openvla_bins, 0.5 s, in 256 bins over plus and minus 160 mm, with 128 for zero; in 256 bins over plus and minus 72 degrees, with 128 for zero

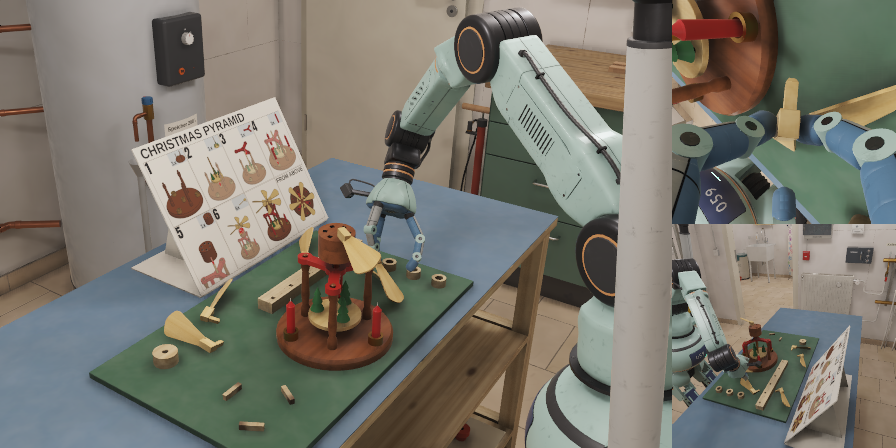R 81 62 1367, -23 95 -21, 60 31 74, 41, tips 0 -13 146, 9 10 147, -52 30 147. Base. Camera 738, 2 -90 -44

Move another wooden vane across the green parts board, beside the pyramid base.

106 146 129 128 128 128 48 128 128 128 128 128 128 128 128 128 128 128 128
